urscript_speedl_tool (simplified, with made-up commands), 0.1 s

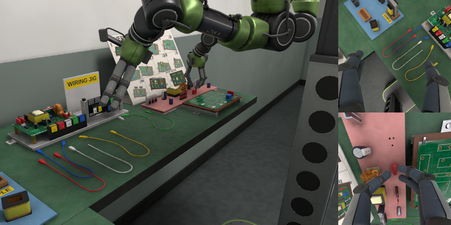R 124 360 1265, 0 100 0, 80 0 -60, 15, tips 0 -17 145, 12 15 147, -12 15 146. L -135 204 629, -48 87 -14, -18 6 98, 126, tips 0 75 145, 12 -74 147, -12 -74 147. Base. Camera 418, 1 37 93, 100 -1 0

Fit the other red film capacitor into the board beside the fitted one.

right: speedl(in_tool([0.003, 0.000, 0.022, 0.00, 0.00, 0.00]), a=5)
right: rq_move(225)
right: set_thumb([0.000, 0.000, 0.000])
right: set_index([0.000, 0.000, 0.000])
right: set_middle([0.000, 0.000, 0.000])
left: speedl(in_tool([0.000, 0.000, 0.000, 0.00, 0.00, 0.00]), a=5)
left: rq_move(0)
left: set_thumb([0.000, 0.000, 0.000])
left: set_index([0.000, 0.000, 0.000])
left: set_middle([0.000, 0.000, 0.000])
set_base([0.000, 0.000, 0.00])
